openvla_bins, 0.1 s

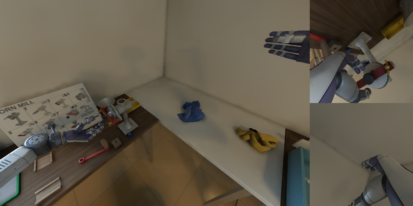R 356 -194 305, -79 -38 48, 62 -47 63, 96, tips 15 -12 123, 21 106 124, 4 106 125, -13 107 122, -28 104 102. L -313 102 557, 75 -64 18, -30 -57 -77, 44, tips 14 -17 124, 23 -76 125, 6 -76 125, -10 -40 66, -21 -39 59. Head -2 40. Camera 620, 0 -77 -64

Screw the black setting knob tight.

128 128 128 128 128 128 255 128 128 128 128 128 128 128 128 128 128 128 128 128 128 128 128 128 127 114 130 126 117 128 128 128 128 128 128 128 128 128 128 128 128 128 128 128 128 128
